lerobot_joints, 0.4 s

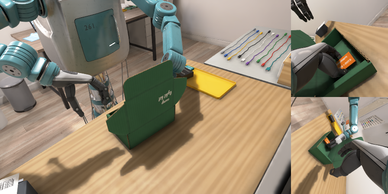R joints 62 77 -67 116 100 -41 -56, 451 -274 180, 36 2 -93, 22 97 10, 60, tips 15 9 125, 21 84 125, 4 84 125. L joints 74 0 -94 47 111 -52 -65, 495 -71 30, -1 0 -100, 13 99 0, 40, tips 15 -20 124, 21 -74 125, 4 -75 125. Torso joints 349. Base. Camera 901 -465 537, -59 54 -60, 72 69 -8
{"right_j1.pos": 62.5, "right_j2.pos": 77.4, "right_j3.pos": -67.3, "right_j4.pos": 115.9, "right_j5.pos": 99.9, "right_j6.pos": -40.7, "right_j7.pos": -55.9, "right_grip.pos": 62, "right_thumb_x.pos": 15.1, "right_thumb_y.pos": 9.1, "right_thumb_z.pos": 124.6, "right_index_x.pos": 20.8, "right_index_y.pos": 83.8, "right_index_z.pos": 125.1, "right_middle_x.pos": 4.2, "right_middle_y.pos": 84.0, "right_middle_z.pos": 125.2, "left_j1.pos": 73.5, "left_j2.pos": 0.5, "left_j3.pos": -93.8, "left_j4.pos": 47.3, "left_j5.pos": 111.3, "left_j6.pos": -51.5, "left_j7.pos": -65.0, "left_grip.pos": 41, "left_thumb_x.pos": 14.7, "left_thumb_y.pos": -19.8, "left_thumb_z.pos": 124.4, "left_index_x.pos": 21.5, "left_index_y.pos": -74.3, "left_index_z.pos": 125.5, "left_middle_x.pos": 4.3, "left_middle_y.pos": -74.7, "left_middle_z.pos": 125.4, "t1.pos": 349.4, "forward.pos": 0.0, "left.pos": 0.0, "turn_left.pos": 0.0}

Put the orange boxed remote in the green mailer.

{"right_j1.pos": 62.5, "right_j2.pos": 77.4, "right_j3.pos": -67.3, "right_j4.pos": 115.8, "right_j5.pos": 99.9, "right_j6.pos": -40.7, "right_j7.pos": -56.0, "right_grip.pos": 62, "right_thumb_x.pos": 15.6, "right_thumb_y.pos": 9.7, "right_thumb_z.pos": 124.5, "right_index_x.pos": 20.8, "right_index_y.pos": 84.0, "right_index_z.pos": 125.1, "right_middle_x.pos": 4.3, "right_middle_y.pos": 84.1, "right_middle_z.pos": 125.2, "left_j1.pos": 72.1, "left_j2.pos": -0.6, "left_j3.pos": -93.4, "left_j4.pos": 44.8, "left_j5.pos": 111.0, "left_j6.pos": -51.3, "left_j7.pos": -66.9, "left_grip.pos": 40, "left_thumb_x.pos": 14.7, "left_thumb_y.pos": -18.7, "left_thumb_z.pos": 124.4, "left_index_x.pos": 21.3, "left_index_y.pos": -75.4, "left_index_z.pos": 125.5, "left_middle_x.pos": 4.3, "left_middle_y.pos": -75.8, "left_middle_z.pos": 125.4, "t1.pos": 349.5, "forward.pos": 0.0, "left.pos": 0.0, "turn_left.pos": 0.0}
